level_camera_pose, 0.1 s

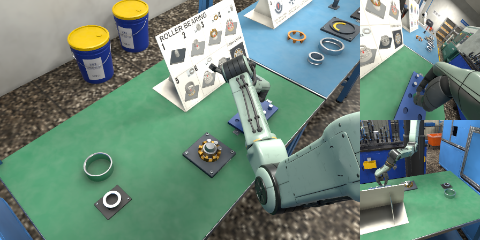R 241 739 720, 0 100 1, 76 0 65, 1, tips 19 41 148, 21 70 150, 8 52 82, -13 48 73. Camera 818, 0 76 66, 100 -1 0
R560685430500600501576500565001t500500500i500500500m500500500r500500500

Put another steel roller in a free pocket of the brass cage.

R555682421500600500579500561000t501509497i502490497m501500497r500501498
